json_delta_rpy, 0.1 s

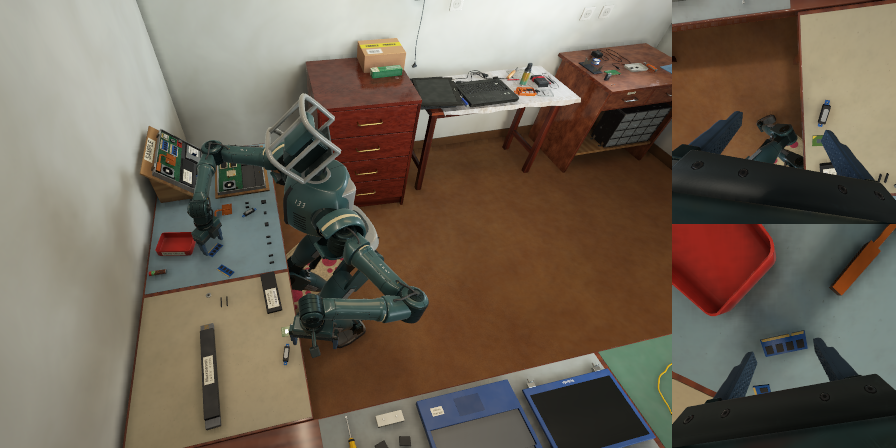R 434 -150 35, 0 0 -100, -82 -57 0, 79. L 265 459 142, -1 0 -100, 83 -56 -1, 110. Base. Camera 434 920 1228, -31 -59 -75, -88 47 0

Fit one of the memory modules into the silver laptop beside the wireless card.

{"right": {"position": {"x": 0.3, "y": 0.2, "z": -4.4}}}
